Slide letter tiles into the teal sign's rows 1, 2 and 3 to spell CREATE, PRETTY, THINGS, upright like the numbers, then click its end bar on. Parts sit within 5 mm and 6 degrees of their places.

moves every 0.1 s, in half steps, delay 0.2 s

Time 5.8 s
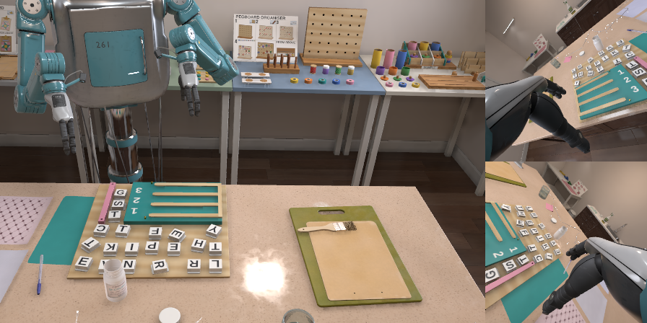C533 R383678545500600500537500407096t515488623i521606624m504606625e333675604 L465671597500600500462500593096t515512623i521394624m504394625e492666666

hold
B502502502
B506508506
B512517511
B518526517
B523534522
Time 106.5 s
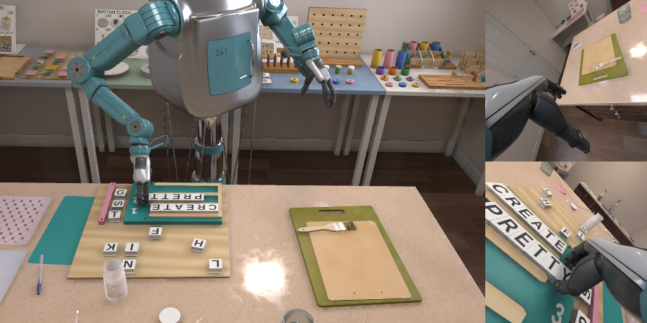C533 R434732552500600500507500400033t516522625i521569625m504571625e378653616 L574671621500600500433500574096t515512623i521394624m504394625e576666695

R502500499t500502500i500499500m500499500
R504500501t500499500i500501500m500501500
R506500500t500499500i500501500m500502500
Rt500498500i500502500m500503500
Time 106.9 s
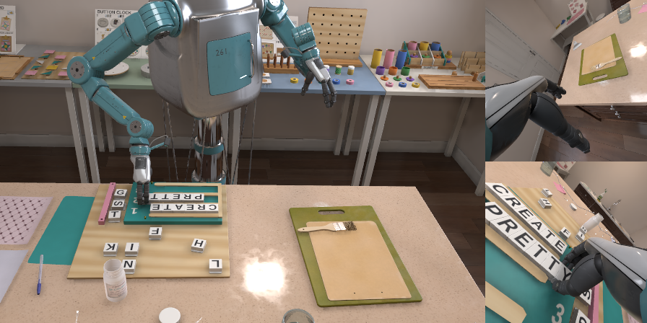C533 R434732552500600500507500400034t515522625i521570626m504571625e378653616 L574671621500600500433500574096t515512623i521394624m504394625e576666695

R485500500t500498500i500503500m500503500
R465500499t500495500i500506500m500505500
R448500497t500496500
R444500499t500498500i500503500m500502500
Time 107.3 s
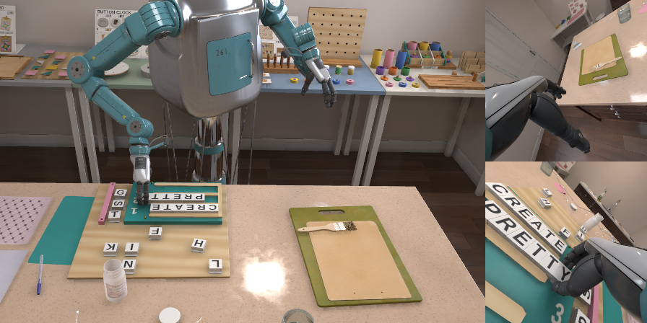C533 R432732552500600500507500400039t515520625i521573626m504574625e378653616 L575671621500600500432500574096t515512623i521394624m504394625e576666695

R459500511
R481500524e493484520
R497500534e499492527
R501502535e502496531
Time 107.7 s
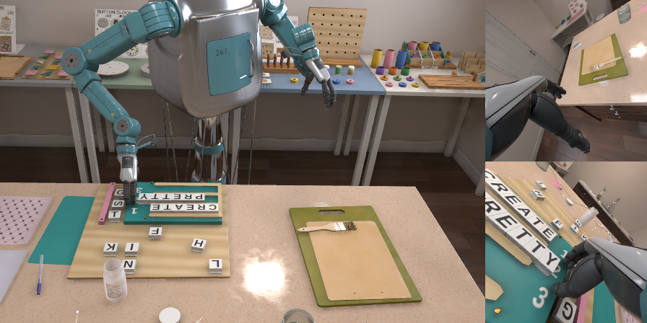C533 R423732554500600500507500400045t515517625i521577626m504577625e374646619 L574670621500600500433500574096t515512623i521394624m504394625e576666695

R506502523e503502520
R515500510
R532500502
R544500501
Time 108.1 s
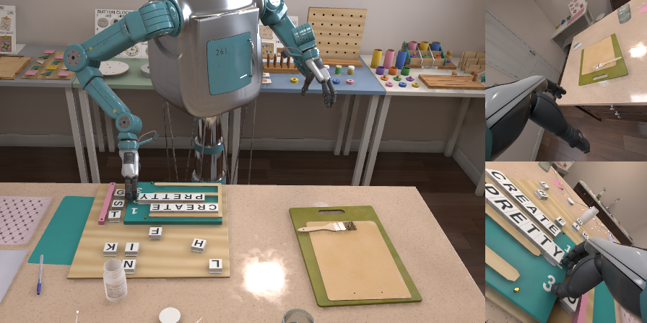C533 R424733559500600500507500400045t515517625i521577626m504577625e374646623 L574671621500600500432500574096t515512623i521394624m504394625e576666695

R548500502
R544500503
R532500502
R517500502
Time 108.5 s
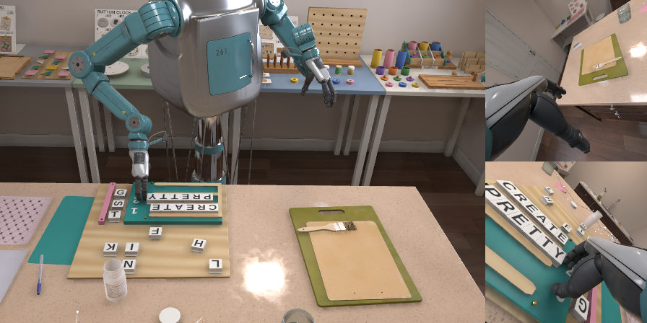C533 R432733559500600500507500400045t515517625i521577626m504577625e377651623 L575671621500600500432500574096t515512623i521394624m504394625e576666695

hold
hold
Ri501500500
hold
hold
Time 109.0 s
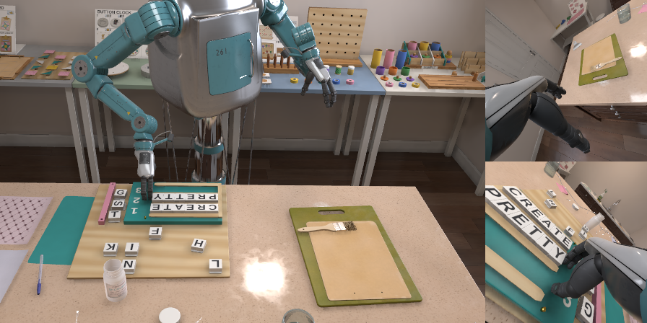C533 R436733559500600500507500400045t515517625i521577626m504577625e380654623 L574671621500600500433500574096t515512623i521394624m504394625e576666695

R500494500
R498484501
R498472499
R495466495e482478488
R482472480
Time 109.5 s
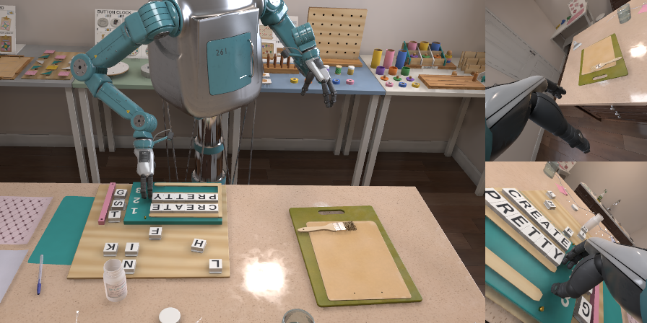C533 R435730559500600500507500400045t515517625i522577626m504577625e379653623 L575671621500600500433500574096t515512623i521394624m504394625e576666695

R464484458500498500500
R440498431500496500500
R424504411500494500500e471452431
R421512407500494500500e478454427
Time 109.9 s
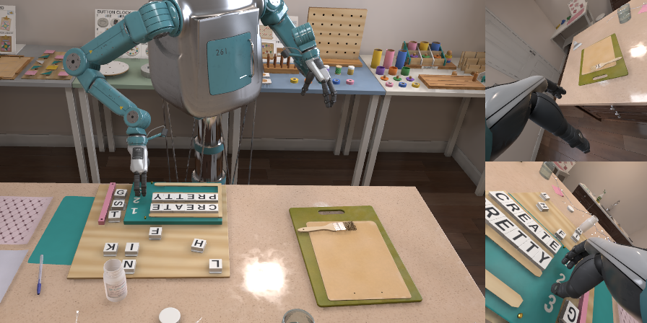C533 R430726553500600500508500400045t515517625i522577626m504577625e375648619 L575671621500600500433500574096t515512623i521394624m504394625e576666695

R430518417500496500500e491468436
R452520445e499488459
R476520471498498501500e504502478
R492516492e505508495
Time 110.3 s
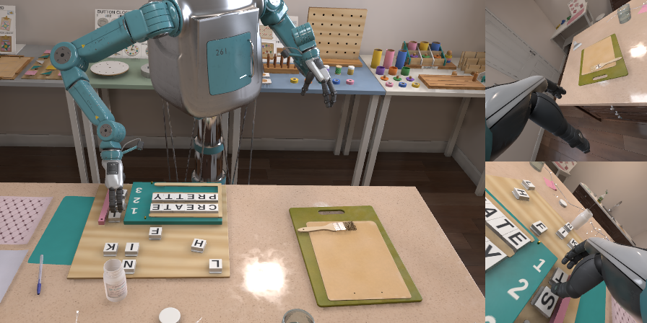C533 R415728535500600500511500401045t515517625i522577626m504577625e371639604 L574670621500600500433500574096t515512623i521394624m504394625e576666695

R497508497e504506499
Re501504502
hold
R501500502
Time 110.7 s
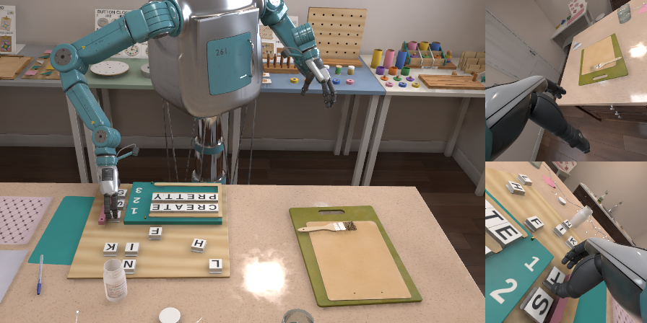C533 R413731533500600500512500401045t515517625i522577626m504577625e371640601 L575671621500600500432500574096t515512623i521394624m504394625e576666695

hold
hold
R502514499t500503500i499498500m500499500
R504526501t500507499i499495499m500497499
R502528501t500503500i500498500m500499500
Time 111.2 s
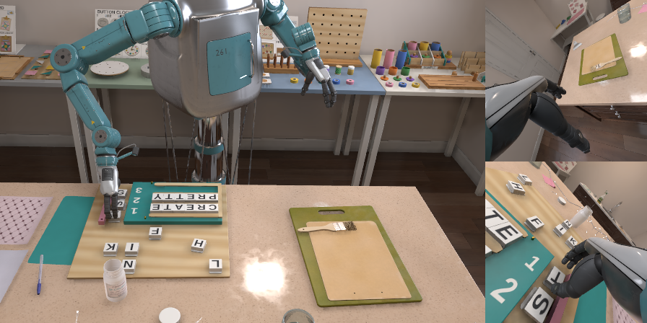C533 R413731533500600500512500401045t515517625i522577626m504577625e372641602 L575671621500600500432500574096t515512623i521394624m504394625e576666695

R501522502t500499500m500499500
R500512500
Ri500501500
hold
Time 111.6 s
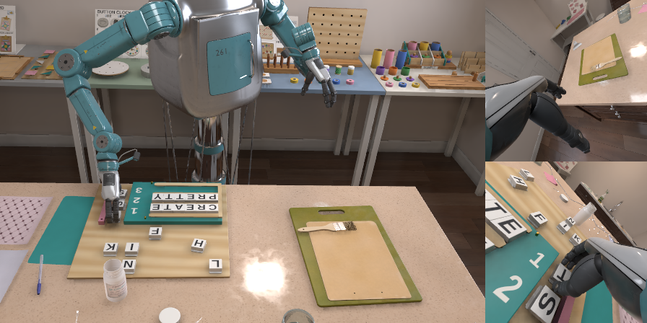C533 R413737533500600500512500401040t515520624i521574625m504575625e374644602 L575671621500600500432500574096t515512623i521394624m504394625e576666695

hold
R502500499t500503500i500496500m500497500
R504500499t500505500i500495500m500495500
Rt500505500i500495500m500495500
R500496500m500499500
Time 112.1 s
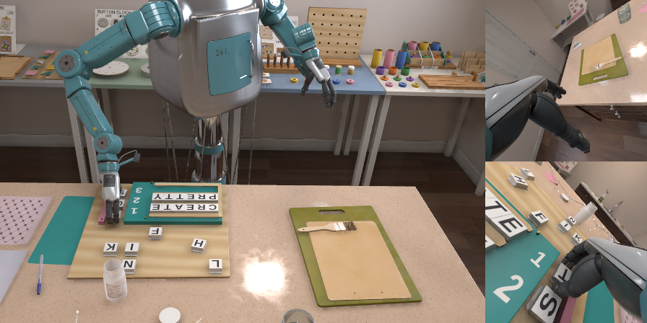C533 R414737533500600500512500401036t515521624i521572625m504572625e374645602 L575671621500600500433500574096t515512623i521394624m504394625e576666695

R501482502t501512497i500492498m500497499
R501468502500498500500t501521495i499487497m500494498
R501456502502494499500t501519495i499489497
R501452504502486499500t501517496i499489497m500492498
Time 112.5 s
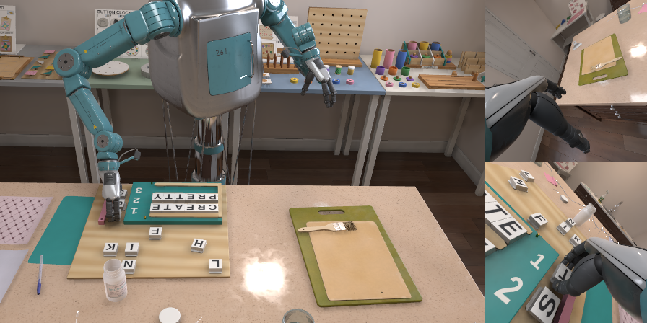C533 R414734533500600500512500401032t516523624i521570625m504571625e373644602 L575671621500600500433500574096t515512623i521394624m504394625e576666695

R507464511500468500500t501515497i500490498m501493498
R511480520500450500500t501513497i500491498e486448479
R510492520500450500500t501512497i500492498m500494498e492472494
R506498515500458500500t500511498i500493499e496492507
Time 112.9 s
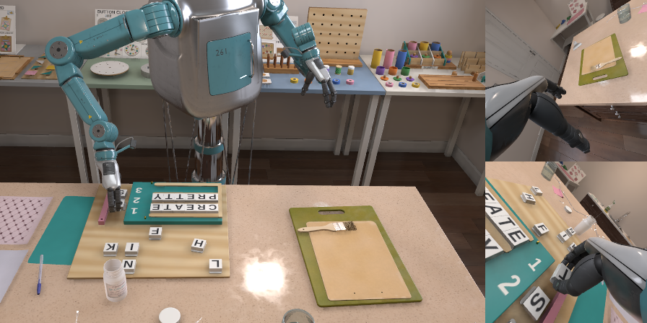C533 R415726536500600500534500406032t515524624i521570625m504571626e369631599 L575670621500600500433500574096t515512623i521394624m504394625e576666695

R506500515502462499500t500510498i500494499m500495499e498502509
R507500512500460500500t500509498e499500504
R507500512500460500500i500495499m500496499e500500500
R507500512500460500500t500508499e500498494
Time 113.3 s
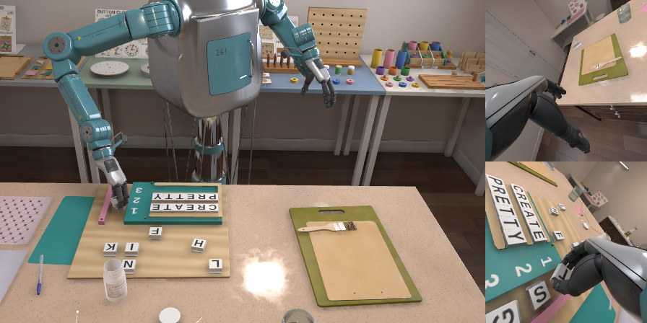C533 R416725539500600501557501418032t515523624i521570626m504571626e368630600 L575671621500600500432500574096t515512623i521394624m504394625e576666695

R506500515500462500500t500507499e500494492
R508500514500462500500i499496499e503510503
R509500516500456500500m500497499e508534523
R514500523500438500500t500507499e518560535
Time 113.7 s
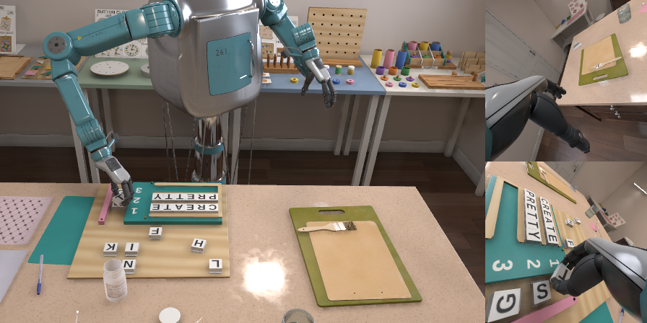C533 R418725541499600500578500437033t515523624i521570626m504571626e368630599 L575670621500600500433500574096t515512623i521394624m504394625e576666695

R516498529500422500500t500506499e521556515
R517500531501414498500
R517500531502414499500t500507499
R517500531500414500500
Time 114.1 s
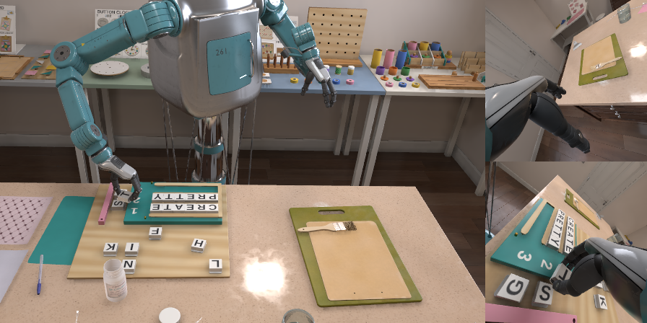C533 R421725547500600500598500480033t515523624i521570625m504571626e371639604 L574671621500600500432500574096t515512623i521394624m504394625e576666695

R515500531500414500500
R515500531501412502500
R514500529501414502500e519486433
R516500529500414500500
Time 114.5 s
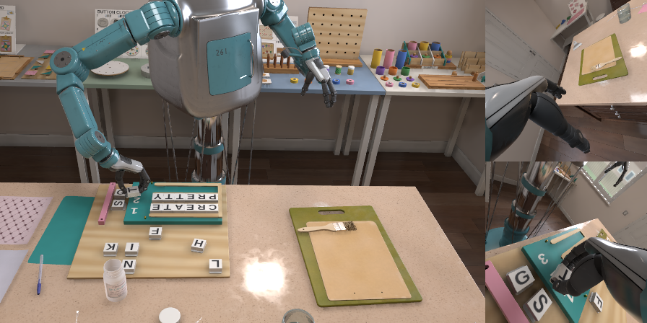C533 R424725554500600500587500549033t515523625i521570625m504571626e375640590 L574670621500600500432500574096t515512623i521394624m504394625e576666695

R517500531500414500500
R517500531500414500500
R515498531501418502500
R514500527501426502500
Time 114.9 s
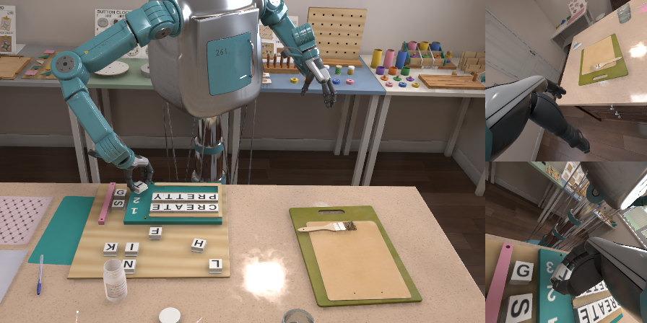C533 R428726561500600500541500591033t515523625i521570625m504571626e380639578 L574671621500600500432500574096t515512623i521394624m504394625e576666695

R512504522500438500500
R508508514502460499500
R505510509502480499500
R501508504
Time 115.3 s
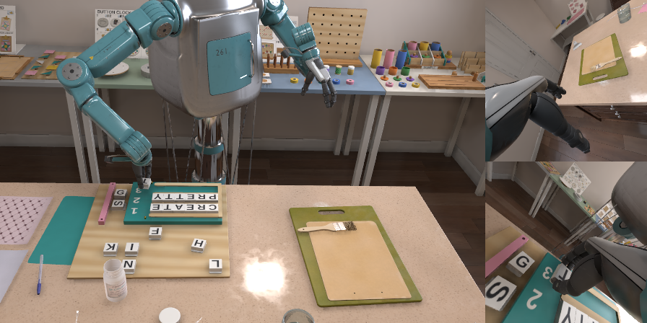C533 R430726565500600500500500600033t515523625i521570625m504571626e384641574 L575671621500600500432500574096t515512623i521394624m504394625e576666695

hold
R500502500
hold
hold
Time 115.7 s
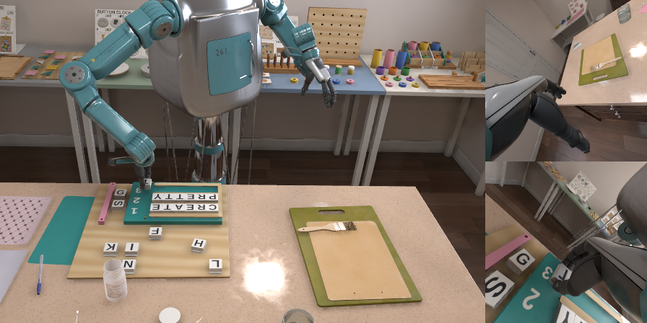C533 R430727566500600500494500600033t515523625i521570625m504571626e386643574 L575671621500600500433500574096t515512623i521394624m504394625e576666695

hold
R502506499
R504514499498498501500
R502522499
R500524500500498500500
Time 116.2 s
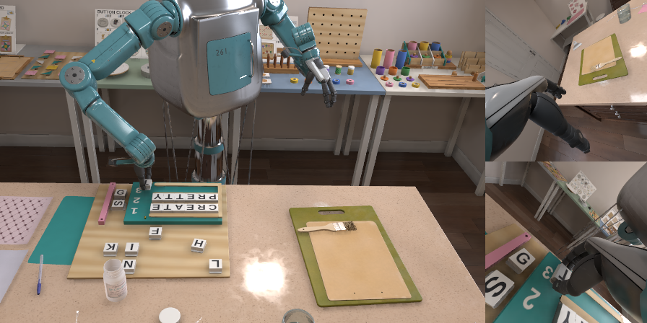C533 R431728566500600500495500600033t515523625i521570625m504571626e386644574 L575671621500600500433500574096t515512623i521394624m504394625e576666695

R502518499
R504510499
R504504501
R506502500
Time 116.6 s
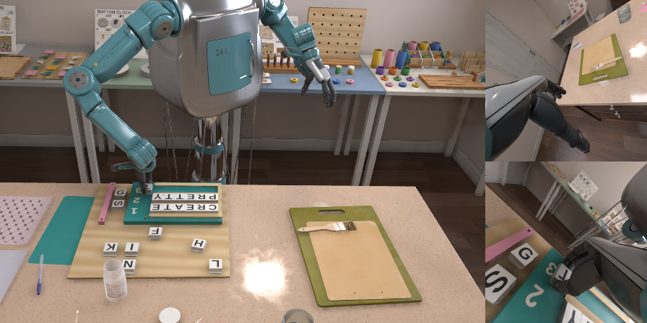C533 R431733566500600500493500600033t515523625i521570625m504571625e388648575 L575671621500600500433500574096t515512623i521394624m504394625e576666695

R506502500
hold
hold
hold
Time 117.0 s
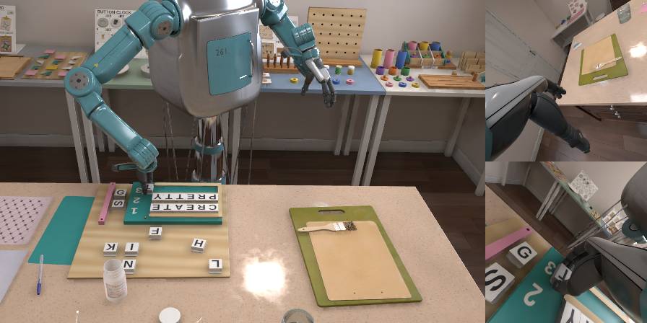C533 R432733566500600500493500600033t515522625i521570625m504571625e389648575 L575671621500600500433500574096t515512623i521394624m504394625e576666695

R504502501t500504499i500498499m500498499
R506502500t500501500i500499500m500499500
R508502500t500499500i500501500m500501500
R508500500t500498500i500502500m500502500
R504494501t500498500i500503500m500503500
R502484499t500497500i500503500m500504500
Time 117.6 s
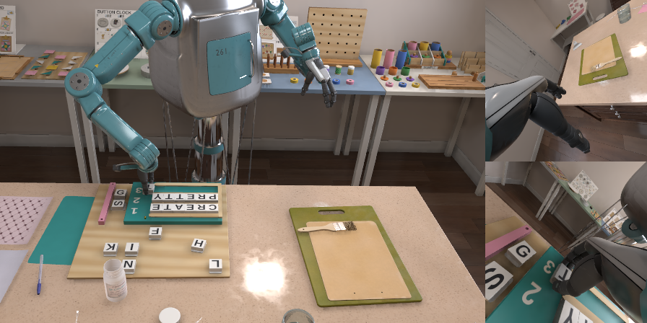C533 R433733566500600500493500600034t515521625i521570625m504571625e389649575 L575671621500600500433500574096t515512623i521394624m504394625e576666695

R504470493500506500500t500496500i500505500m500504500
R512464484500514500500
R529474461500534500500
R549488435500554500500
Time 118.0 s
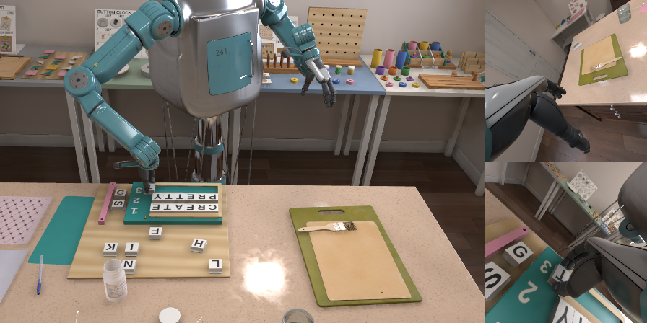C533 R434729565500600500495500600041t515518625i521574625m504575625e388647574 L575671621500600500432500574096t515512623i521394624m504394625e576666695

R564496414500570500500
R574500404500582500500
R579500400500586500500
R579500400500586500500
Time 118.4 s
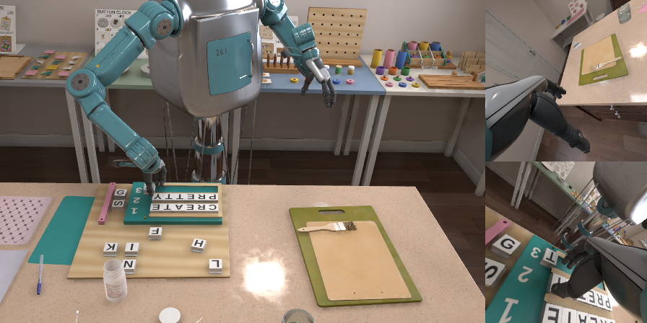C533 R443726553500600500530500595045t515517625i521577625m504577625e393650572 L574671621500600500432500574096t515512623i521394624m504394625e576666695

R578500398498588499500
R578500396498588499500
R576502397498588501500
R576506399498586501500
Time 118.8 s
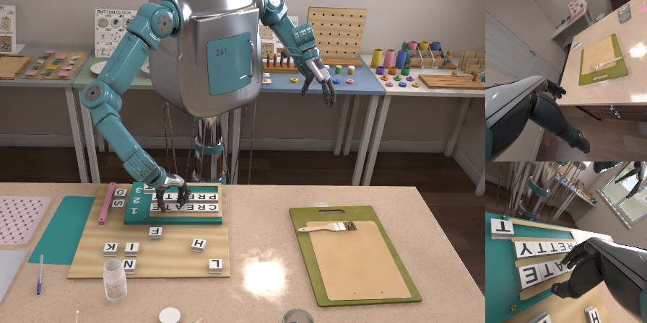C533 R460726532500600501581499559045t515516625i521577625m504577625e404657569 L575671621500600500432500574096t515512623i521394624m504394625e576666695

R569514409496578501500
R558518422496566501500
R538522448496544501500
R521522471498524501500
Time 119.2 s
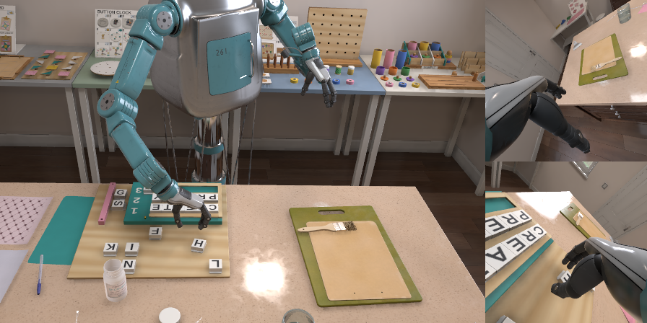C533 R477728509500600501600500496045t515516625i521577625m504577625e420662565 L575671621500600500432500574096t515512623i521394624m504394625e576666695

R508518490
R501510498
hold
hold
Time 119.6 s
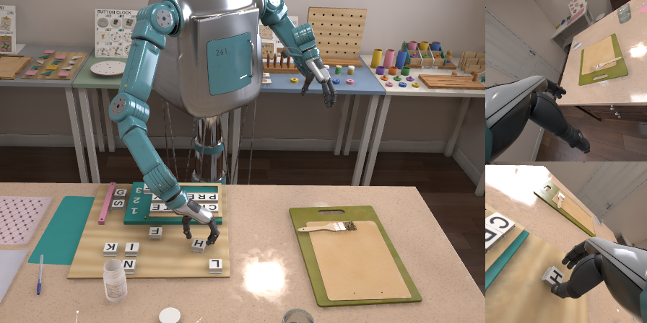C533 R481731504500600501598500480045t515516625i521577625m504577625e424662564 L575671621500600500432500574096t515512623i521394624m504394625e576666695

R500500500498500501500
hold
hold
R499514502t500502500i500498500m500498500
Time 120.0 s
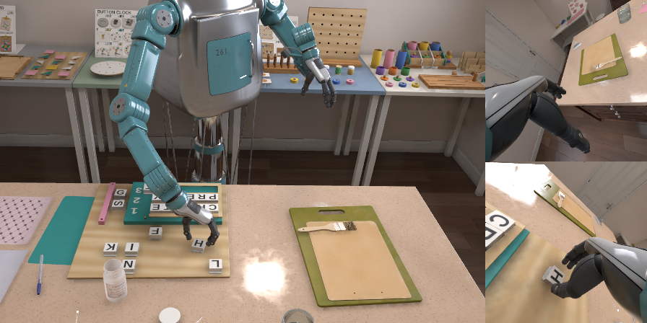C533 R481731504500600500598500480045t515516625i521577625m504577625e424663565 L575671621500600500433500574096t515512623i521394624m504394625e576666695

R499526502
R501528502
R501520502
R500512500
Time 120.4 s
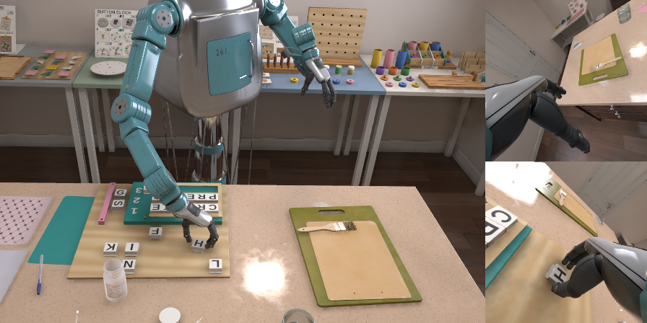C533 R481735504500600500598500480042t515518625i521575625m504575625e425663565 L575671621500600500432500574096t515512623i521394624m504394625e576666695

hold
R500500500
hold
hold
R499500498t500505500i500496500m500495500
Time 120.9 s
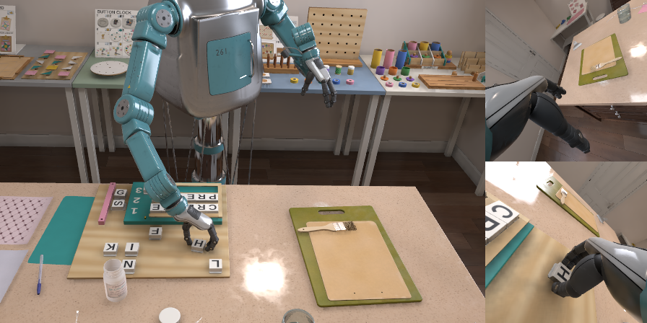C533 R481737504500600500598500480042t515518625i521575625m504575625e427664565 L575671621500600500433500574096t515512623i521394624m504394625e576666695

R499500496
Rt500505500i500495500
R499496498t500504499i500498500
R500484500t501511498i500494499m500497499
R498470501t501517496i500490498m501494498
